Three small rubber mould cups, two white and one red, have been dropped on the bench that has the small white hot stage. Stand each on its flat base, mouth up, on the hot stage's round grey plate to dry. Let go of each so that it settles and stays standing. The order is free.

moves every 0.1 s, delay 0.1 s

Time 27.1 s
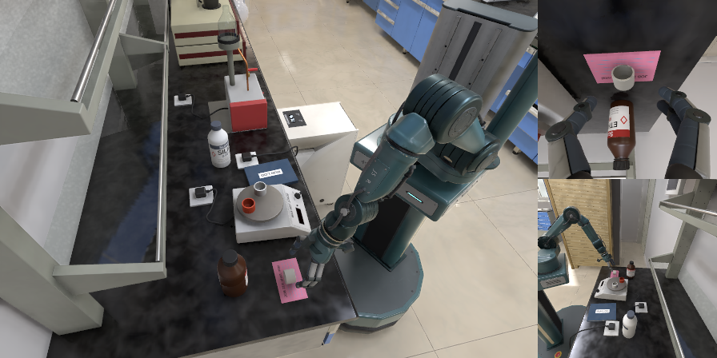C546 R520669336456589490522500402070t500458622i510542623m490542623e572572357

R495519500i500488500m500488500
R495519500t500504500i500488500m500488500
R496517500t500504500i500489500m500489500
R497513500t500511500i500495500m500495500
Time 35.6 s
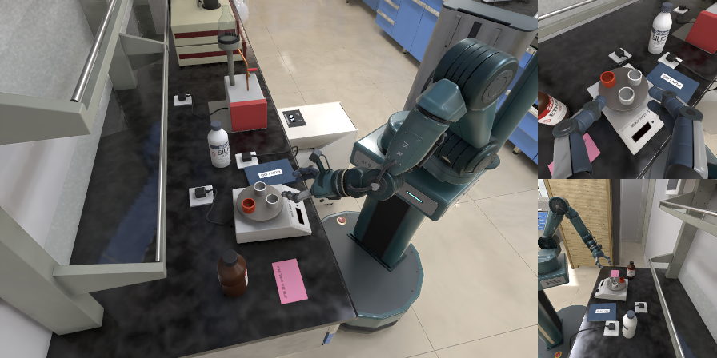C546 R517638375427553542549498587050t500467623i510531623m490531624e584558365

hold
hold
hold
hold
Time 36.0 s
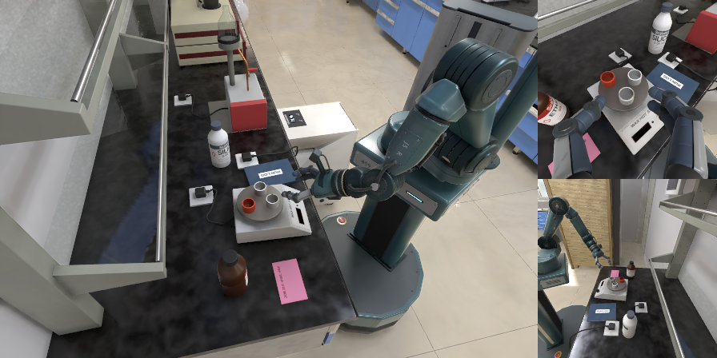C546 R517638375427553542549498587050t500467623i510531623m490531624e584558365

done
